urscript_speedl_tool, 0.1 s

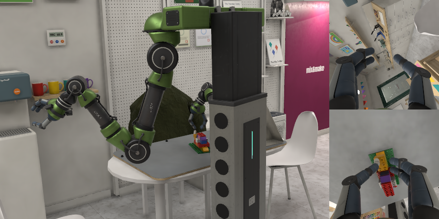R 180 571 2209, 0 100 0, 100 0 5, 24, tips 0 -21 145, 12 20 146, -12 20 146. L -536 309 1480, -86 29 42, 2 84 -54, 43, tips 0 31 145, 12 -29 146, -12 -29 146. Base. Camera 1422, -1 20 98, 100 4 0

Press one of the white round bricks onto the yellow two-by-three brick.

speedl(in_tool([0.001, 0.000, 0.022, 0.00, 0.00, 0.00]), a=5) # right
rq_move(206) # right
set_thumb([0.000, 0.000, 0.000]) # right
set_index([0.000, 0.000, 0.000]) # right
set_middle([0.000, 0.000, 0.000]) # right
speedl(in_tool([0.000, 0.000, 0.000, 0.00, 0.00, 0.00]), a=5) # left
rq_move(168) # left
set_thumb([0.000, 0.000, 0.000]) # left
set_index([0.000, 0.000, 0.000]) # left
set_middle([0.000, 0.000, 0.000]) # left
set_base([0.000, 0.000, 0.00])
